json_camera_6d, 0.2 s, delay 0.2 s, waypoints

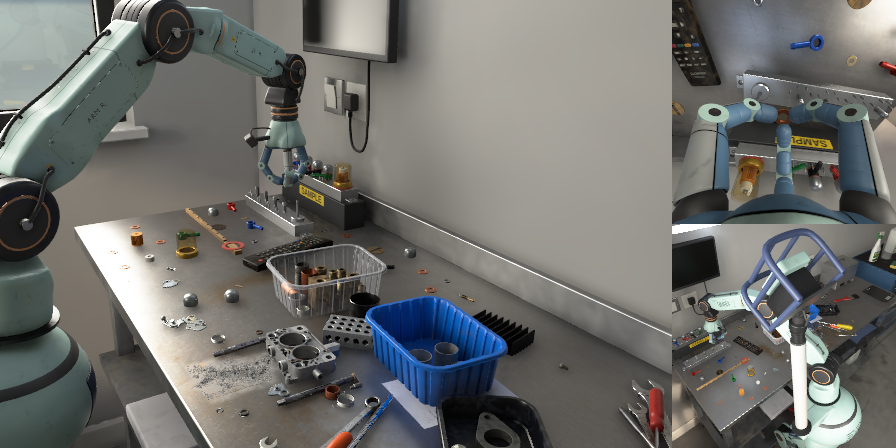R -112 -87 1400, 0 94 34, -19 -33 92, 15, tips 0 -17 132, 13 7 132, -13 7 132. Base. Camera 488, 1 -94 -34
{"arm": {"position": [-0.112, -0.087, 1.400], "rotation": [-0.981, 0.064, -0.184, -0.195, -0.334, 0.922], "gripper": 0.015, "thumb": [0.000, -0.017, 0.132], "index": [0.013, 0.007, 0.132], "middle": [-0.013, 0.007, 0.132]}, "base": [0.000, 0.000, 0.000]}

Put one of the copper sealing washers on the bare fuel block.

{"arm": {"position": [-0.128, -0.063, 1.445], "rotation": [-0.999, 0.008, -0.035, -0.036, -0.343, 0.939], "gripper": 0.000, "thumb": [0.000, -0.014, 0.130], "index": [0.009, 0.005, 0.129], "middle": [-0.008, 0.005, 0.129]}, "base": [0.000, 0.000, 0.000]}
